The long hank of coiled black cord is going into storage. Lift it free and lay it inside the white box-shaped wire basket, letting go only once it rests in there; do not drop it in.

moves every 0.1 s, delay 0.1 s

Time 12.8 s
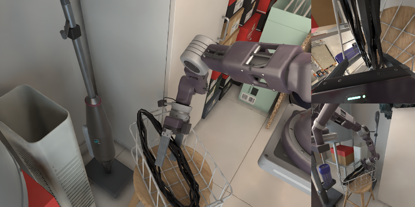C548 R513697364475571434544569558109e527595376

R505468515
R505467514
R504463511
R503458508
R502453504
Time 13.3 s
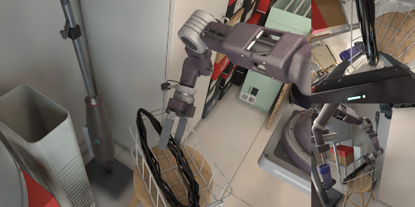C548 R515682371475571434544569558109e525581380

R501450502
R500456500
R500465499
R500480499
hold
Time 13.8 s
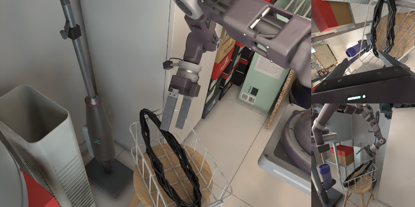C548 R516661372475571434544569558109e520561380

hold
hold
hold
hold
hold
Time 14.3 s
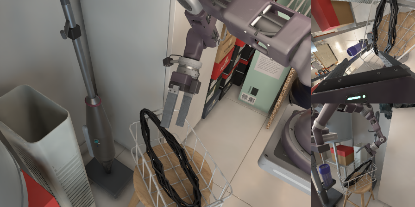C548 R516659372476571434544569558109e520560380

hold
hold
hold
hold
hold
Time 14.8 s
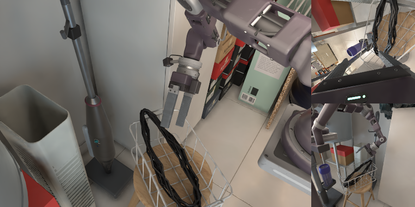C548 R516659372476571434544569558109e520560380

done
